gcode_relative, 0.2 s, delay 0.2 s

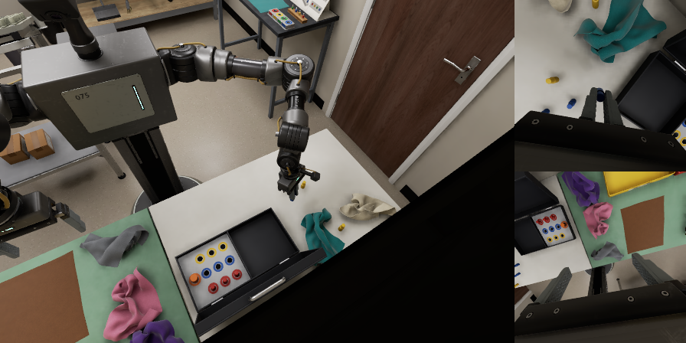R 547 -175 1303, 0 0 -100, 0 -100 0, 110. L 542 464 967, 23 12 -97, 45 -89 0, 13. Base. Camera 880 98 1835, -47 28 -84, 45 89 5

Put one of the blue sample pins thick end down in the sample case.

T2 G91 G1 X14.6 Y-42.1 Z-0.4 A0.1 B0.1 C-2.9 S10.5
